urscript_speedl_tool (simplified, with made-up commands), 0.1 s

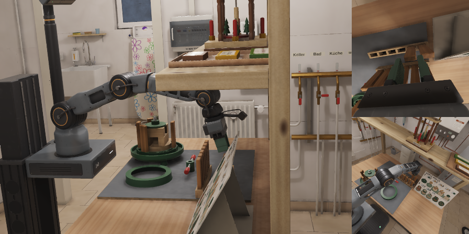R 141 476 1564, 25 97 -5, -19 0 -98, 34. Base. Camera 657, -1 22 97, 100 6 0

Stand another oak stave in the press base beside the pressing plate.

speedl(in_tool([0.000, 0.000, 0.000, 0.00, 0.00, 0.00]), a=5)
rq_move(163)
set_base([0.000, 0.000, 0.00])
